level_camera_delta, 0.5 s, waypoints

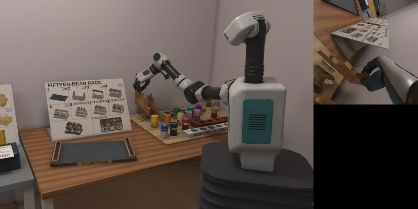R -84 426 1754, -26 86 44, -86 0 -50, 9, tips 15 34 124, 23 58 126, 6 57 125, -9 40 58, -21 40 53. Base. Camera 612, 1 28 96, 100 -4 0

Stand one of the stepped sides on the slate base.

R500462500500500500491t502521492i498489496m499491496r499502498l500501499 B500500500
